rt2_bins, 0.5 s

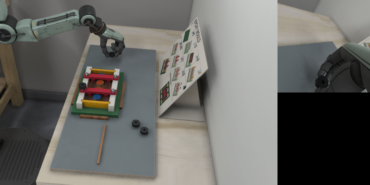R 599 137 69, 0 0 -100, 85 52 0, 24, tips 20 35 149, 30 78 150, 8 77 149, -13 49 72. Base. Camera 681 -1146 892, 4 77 -64, 100 0 7

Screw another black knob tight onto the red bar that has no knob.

0 104 78 176 128 128 128 235 129 132 127 128 127 127 127 127 128 128 129 125 128 128 128
